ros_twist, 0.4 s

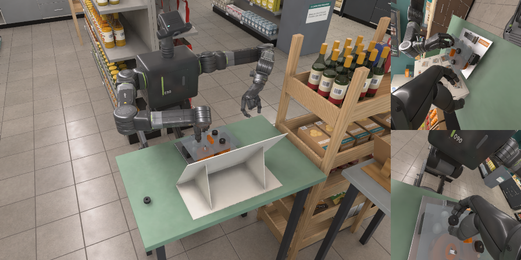R 379 -18 102, -1 0 -100, -90 43 1, 29, tips 15 25 124, 24 69 125, 7 68 125, -10 41 66, -21 39 60. L 419 258 172, 48 4 -88, 6 99 9, 45, tips 15 -17 124, 24 -76 125, 6 -77 125, -10 -40 66, -21 -39 59. Base. Camera 1319 -508 992, -70 35 -63, 46 89 -1

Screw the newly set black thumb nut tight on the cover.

right_twist: {linear: {x: 0.000, y: 0.002, z: -0.002}, angular: {x: 0.00, y: 0.01, z: 0.76}}
right_gripper: {position: 0.009}
right_thumb: {thumb_x: 0.002, thumb_y: 0.025, thumb_z: -0.007}
right_index: {index_x: -0.004, index_y: -0.012, index_z: -0.002}
right_middle: {middle_x: -0.001, middle_y: -0.012, middle_z: -0.005}
right_ring: {ring_x: 0.000, ring_y: 0.000, ring_z: 0.000}
right_little: {little_x: 0.000, little_y: 0.000, little_z: 0.000}
left_twist: {linear: {x: -0.001, y: 0.000, z: 0.000}, angular: {x: 0.00, y: 0.00, z: 0.00}}
left_gripper: {position: 0.045}
left_thumb: {thumb_x: 0.000, thumb_y: 0.000, thumb_z: 0.000}
left_index: {index_x: 0.000, index_y: 0.000, index_z: 0.000}
left_middle: {middle_x: 0.000, middle_y: 0.000, middle_z: 0.000}
left_ring: {ring_x: 0.000, ring_y: 0.000, ring_z: 0.000}
left_little: {little_x: 0.000, little_y: 0.000, little_z: 0.000}
cmd_vel: {linear: {x: 0.000, y: 0.000}, angular: {z: 0.000}}
